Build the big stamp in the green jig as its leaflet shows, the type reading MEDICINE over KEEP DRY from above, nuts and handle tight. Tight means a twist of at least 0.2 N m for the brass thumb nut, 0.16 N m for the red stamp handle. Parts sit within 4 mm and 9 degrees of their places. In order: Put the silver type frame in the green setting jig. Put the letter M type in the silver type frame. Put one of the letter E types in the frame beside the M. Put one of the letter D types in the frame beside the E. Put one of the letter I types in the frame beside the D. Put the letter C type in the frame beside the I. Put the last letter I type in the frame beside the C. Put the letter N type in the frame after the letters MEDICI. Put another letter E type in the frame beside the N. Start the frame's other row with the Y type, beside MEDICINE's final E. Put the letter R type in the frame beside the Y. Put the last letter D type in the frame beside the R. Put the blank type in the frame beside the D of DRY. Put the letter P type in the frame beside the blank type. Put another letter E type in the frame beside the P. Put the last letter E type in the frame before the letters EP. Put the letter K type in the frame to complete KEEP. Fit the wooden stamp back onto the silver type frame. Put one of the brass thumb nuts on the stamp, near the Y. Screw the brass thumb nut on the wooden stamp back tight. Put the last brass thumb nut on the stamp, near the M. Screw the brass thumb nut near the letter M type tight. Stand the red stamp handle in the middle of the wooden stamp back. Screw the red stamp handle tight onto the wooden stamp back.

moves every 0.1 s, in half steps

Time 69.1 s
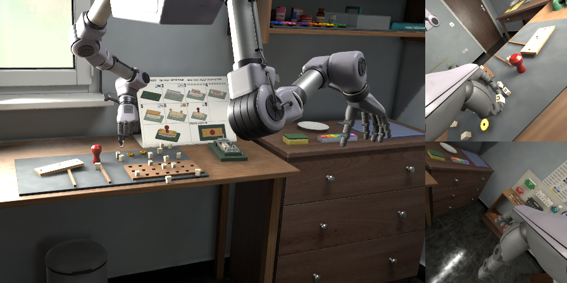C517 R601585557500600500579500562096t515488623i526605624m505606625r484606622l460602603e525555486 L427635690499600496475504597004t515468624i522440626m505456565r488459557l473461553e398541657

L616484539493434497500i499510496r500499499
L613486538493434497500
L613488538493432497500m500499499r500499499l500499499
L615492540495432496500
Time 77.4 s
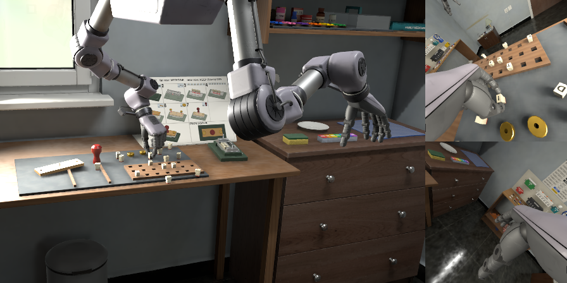C517 R601585557500600500579500562096t515488623i526605624m505606625r484606622l460602603e525555486 L452644685500600500424500565010t515471625i522436625m505457574r489460566l473463560e402548649

Lt500495500i500505500
Lt500499500i500501500
Lt501495498i500504498r500500499l500500499
Lt501491497i499508497m500500497r500500497l500500497
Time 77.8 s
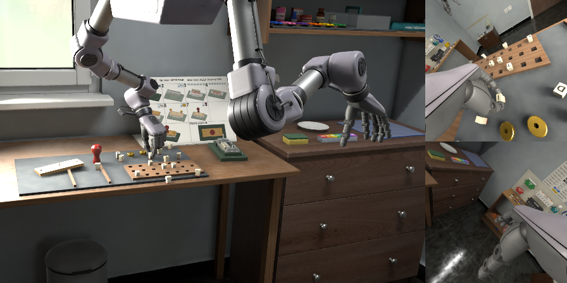C517 R601585557500600500579500562096t515488623i526605624m505606625r484606622l460602603e525555486 L452644685500600500424500565005t515467624i522438625m505457574r489460565l473463559e402548649

Lt501488496i499511496
L501492502t501490497m500500497r500500497l500500497
L504480502t502490497m500500497r500500497l500500498
L520472513497488499500m500500497l500500498
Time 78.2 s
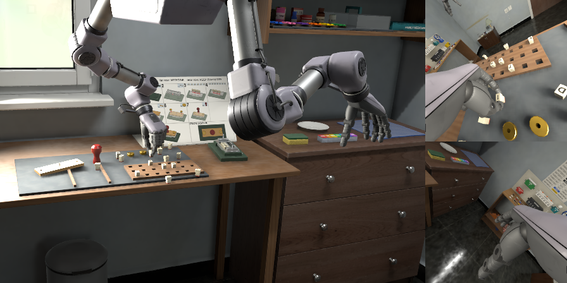C517 R601585557500600500579500562096t515488623i526605624m505606625r484606622l460602603e525555486 L453642686500600500424500564003t514466624i522439625m505457569r489460561l473463555e400547649

L551470531495472496500m500500497r500500497l500500498
L577472545494460494500
L589476552494452494500m500500497r500499497l500499498
L596478555496448493500
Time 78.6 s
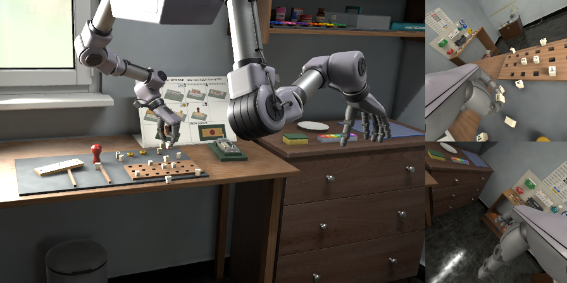C517 R601585557500600500579500562096t515488623i526605624m505606625r484606622l460602603e525555486 L469636696504600496407505537003t514466624i522439625m505456566r488459558l473462553e405548652

L597480556495446492500m500500497r500499498l500499498
L599484557496446491500
L599490557498446489500
L598494555498444489500m500499499r500499499l500499499
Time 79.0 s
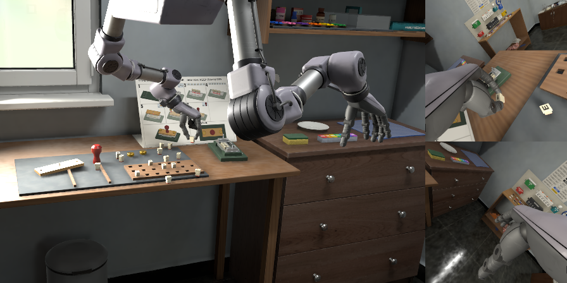C517 R601585557500600500579500562096t515488623i526605624m505606625r484606622l460602603e525555486 L491633708513599496401513498003t514466624i522439625m505456564r488459557l473461552e416554653

L598496555499444491500
L598498555502446492500
L597504553503448491500
L578506542504456492500
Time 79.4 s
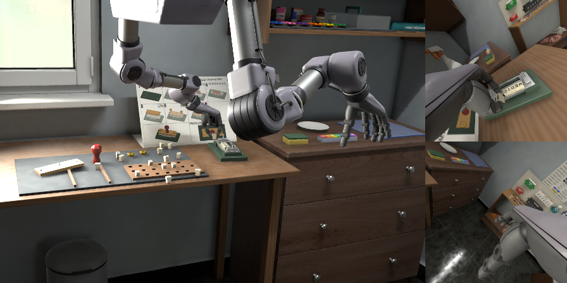C517 R601585557500600500579500562096t515488623i526605624m505606625r484606622l460602603e525555486 L512633720520598501411519459004t514466624i522439625m505456563r488458556l472460551e435559650

L559508531504468495500
L533508517503482498500
L514504507502492499500
hold
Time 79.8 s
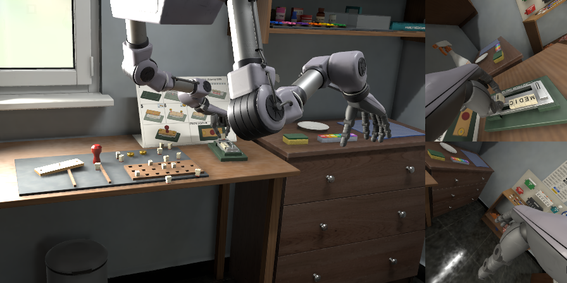C517 R601585557500600500579500562096t515488623i526605624m505606625r484606622l460602603e525555486 L519633724522597505417521449004t514466624i522439625m505456563r488458556l472460551e445560649

L497502499
hold
L498508501
L498518501
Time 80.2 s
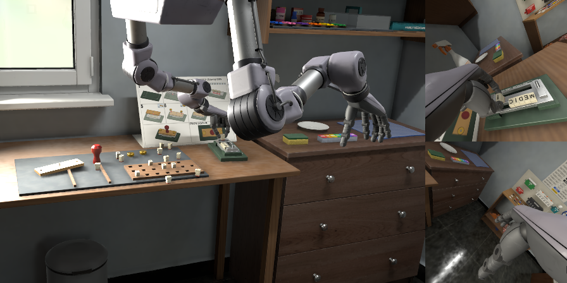C517 R601585557500600500579500562096t515488623i526605624m505606625r484606622l460602603e525555486 L518635724522597505416521449004t514466624i522439625m505456563r488458556l472460551e445560649

L500522500503498501500
L500520500
L500516500500500500500t504490497r500499500l500499500
L498508501
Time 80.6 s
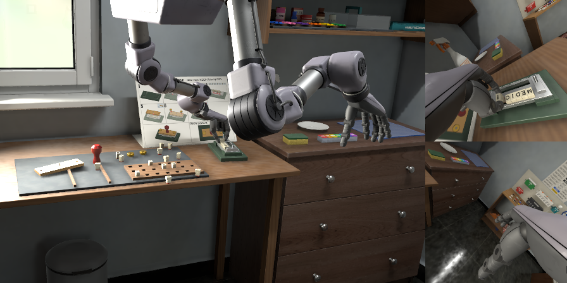C517 R601585557500600500579500562096t515488623i526605624m505606625r484606622l460602603e525555486 L518639724522597506417522449004t515466624i522439625m505456563r488457556l472460551e447560650

L497504499499500503500
L495504496497500507500
L499504498495500515500
L507508500493500526500
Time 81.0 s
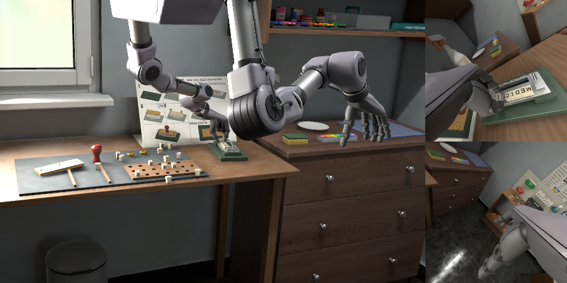C517 R600585557500600500579500562096t515488623i526605624m505606625r484606622l460602603e525555486 L517639724514599504415514449004t516466624i522438625m505456563r488457556l472460551e449560650

L513508501493500529500t501490497
L512504500495500522500
L507502496497500514500
L506500494
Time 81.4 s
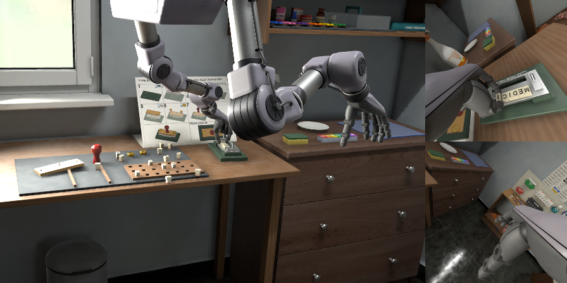C517 R601585557500600500579500562096t515488623i526605624m505606625r484606622l460602603e525555486 L519640723500600500414500448004t515466624i522439625m505456563r488457556l472460551e457559651

hold
L501500497
hold
hold
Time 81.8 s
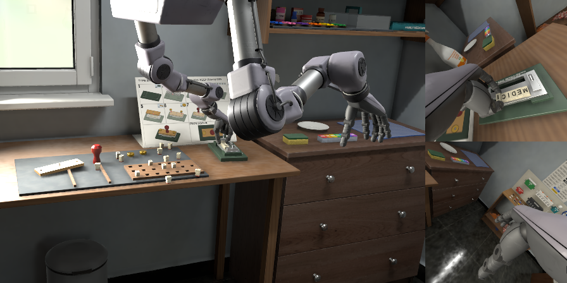C517 R601585557500600500579500562096t515488623i526605624m505606625r484606622l460602603e525555486 L519640723500600500414500448004t515466624i522439625m505456563r488457556l472460551e457559650

hold
Lt501495499i499506499
Lt500499500i500501500
Lt500501500i500499500
hold
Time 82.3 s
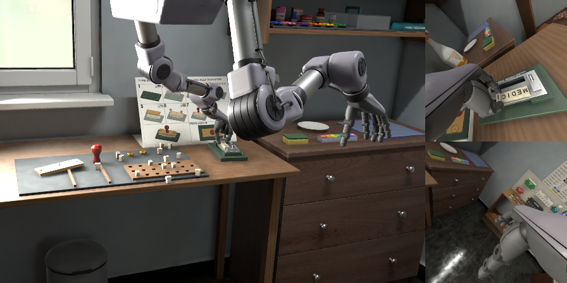C517 R601585557500600500579500562096t515488623i526605624m505606625r484606622l460602603e525555486 L519640723500600500414500448006t515468624i522437626m505456563r488457556l472460551e457559650

Lt500501500i500499500
Li500499500
Lt500503500i500497500
hold
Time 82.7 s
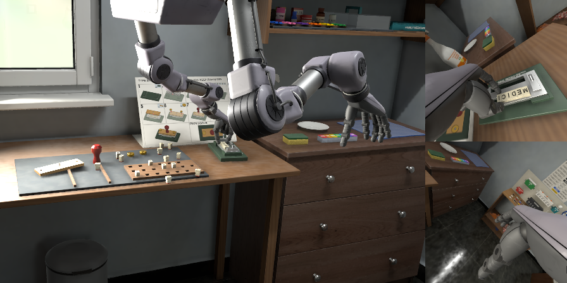C517 R601585557500600500579500562096t515488623i526605624m505606625r484606622l460602603e525555486 L519640723500600500414500448009t515469624i522435625m505456563r488457556l472460551e457559650

Lt500503500i500499500m500501503r500501502l500501502
Lt500503500m500500506r500502506l500501504
Lm500501507r500503507l500501504
L500498500m500500506r500502506l500501505
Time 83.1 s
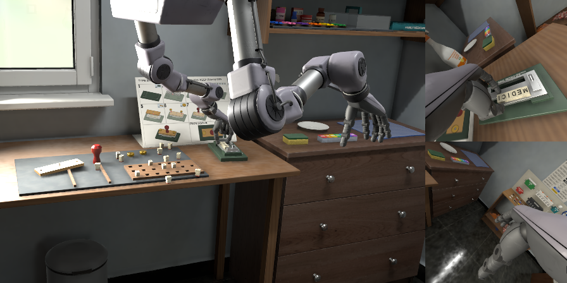C517 R601585557500600500579500562096t515488623i526605624m505606625r484606622l460602603e525555486 L519640723500600500414500448012t514473624i522435625m505457570r489460562l473461555e457559650

L499490498m500500505r500501504
L496480498500496500500i500499500l500501503
L473476489500482500500m500500502r500500502l500501502
L441476472500460500500
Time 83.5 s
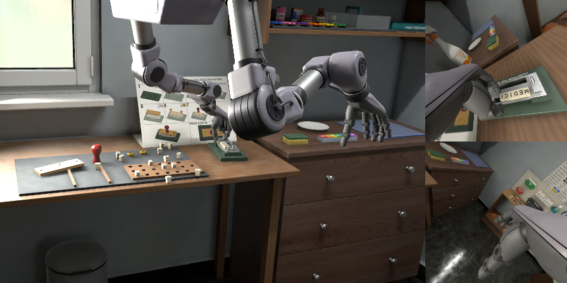C517 R601585558500600500579500562096t515488623i526605624m505606625r484606622l460602603e525555486 L515636721500600500420500440013t514473624i522434625m505456574r489460566l473462559e453561647

L412480457500442500500
L404482453500434500500
L403482454500432500500
L403484454500432500500
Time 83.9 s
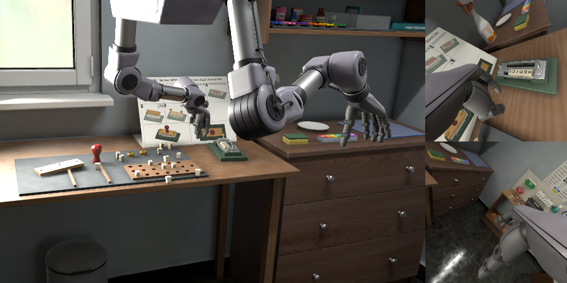C517 R601585557500600500579500562096t515488623i526605624m505606625r484606622l460602603e525555486 L495631711500600500457500410013t515473624i522434625m505456574r489460566l473462559e434565631

L400486453500430500500
L400488453500430500500
L400490453501430502500
L400492453501430502500
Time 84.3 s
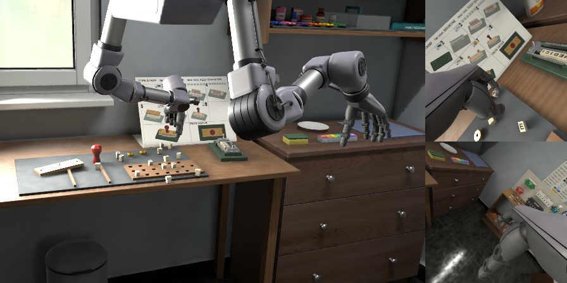C517 R601585557500600500579500562096t515488623i526605624m505606625r484606622l460602603e525555486 L473629701500600500509500400013t515473624i522434625m505456574r489460566l473462559e421564618

L402492452500432500500
L403492454498432501500
L398494454499430503500
L401496455499432503500
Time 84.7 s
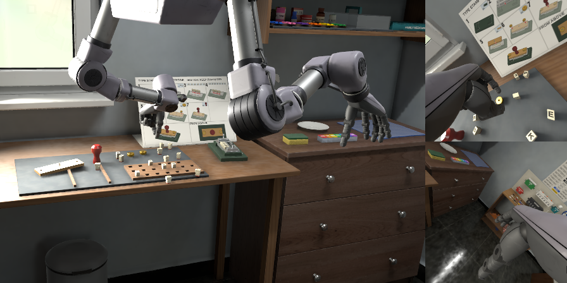C517 R601585557500600500579500562096t515488623i526605624m505606625r484606622l460602603e525555486 L451627690501600500557500418013t515473624i522434625m505456574r489460566l473462559e412560612

L399496452498430501500
L400498453498430501500
L397500453498430501500
L401500455498432501500
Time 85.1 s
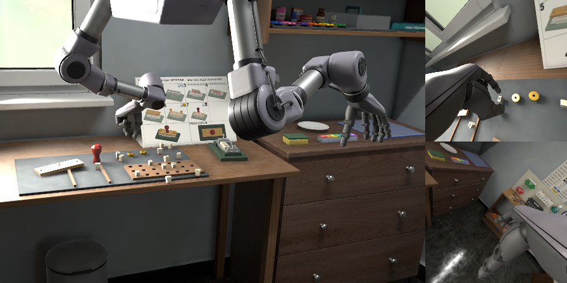C517 R601585557500600500579500562096t515488623i526605624m505606625r484606622l460602603e525555486 L430626680501600501590499457013t515473624i522434625m505456574r489460566l473462559e400554611

L400500453497432502500
L407502456497436502500
L418502463499444503500
L439502473498458501500
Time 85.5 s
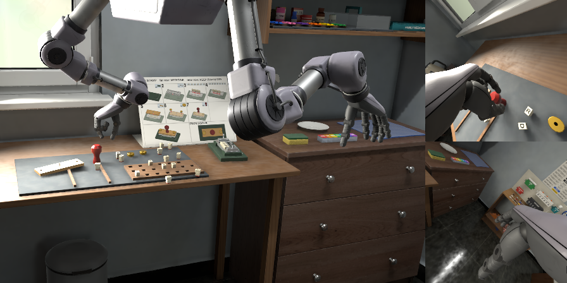C517 R601585557500600500579500562096t515488623i526605624m505606625r484606622l460602603e525555486 L411627671500600501600500499013t515473624i522434625m505456574r489460566l473462559e387545616

L465502483498474501500
L486500493498488501500
hold
hold
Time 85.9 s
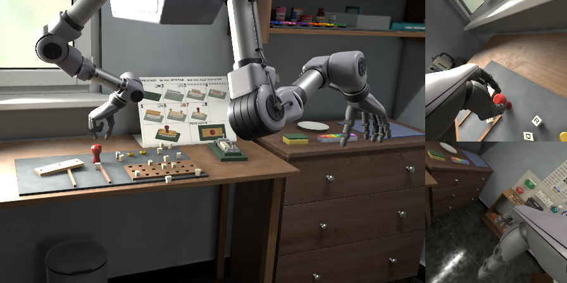C517 R601585557500600500579500562096t515488623i526605624m505606625r484606622l460602603e525555486 L408627670500600500600500508013t515473624i522434625m505456574r489460566l473462559e384541619

hold
B502497505
B509490518
B518481536
B526473551
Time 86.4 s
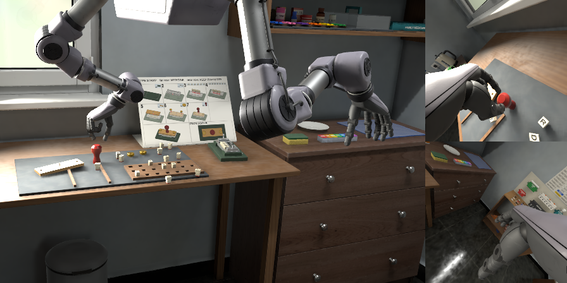C517 R606585564500600500575500566096t515488623i526605624m505606625r484606622l460602603e535555489 L408627665500600500599500513013t515473624i522434625m505456574r489460566l473462559e386541613

B530469558
B531468558
B526473550
B519480538
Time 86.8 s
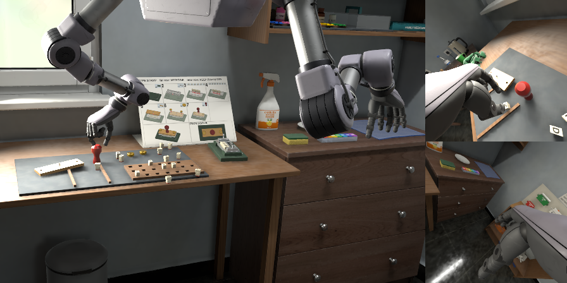C517 R624585585500600500563500578096t515488623i526605624m505606625r484606622l460602603e565555499 L411627651500600500595500530013t515473624i522434625m505456574r489460566l473462559e398541597

B509490519
hold
hold
hold
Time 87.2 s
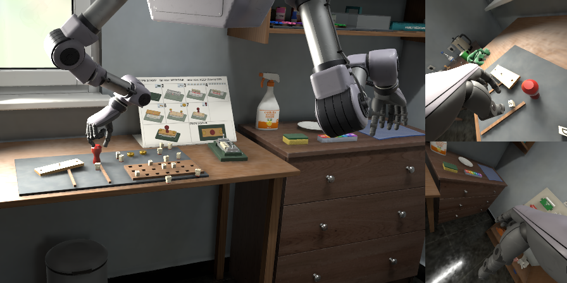C517 R626585589500600500560500580096t515488623i526605624m505606625r484606622l460602603e571555501 L411627648500600500594500533013t515473624i522434625m505456574r489460566l473462559e400542593

hold
hold
hold
L500512500
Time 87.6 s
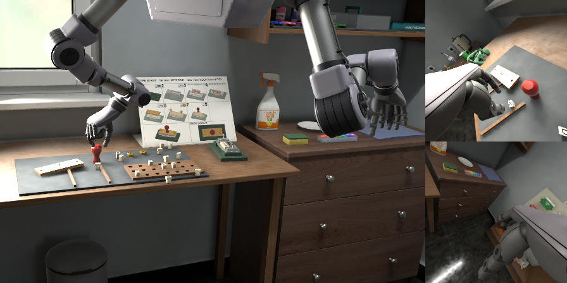C517 R626585589500600500560500580096t515488623i526605624m505606625r484606622l460602603e571555501 L411627649500600500594500533013t515473624i522434625m505456574r489460566l473462559e400542594

L500524500
L502538499
L500544500
L501540497
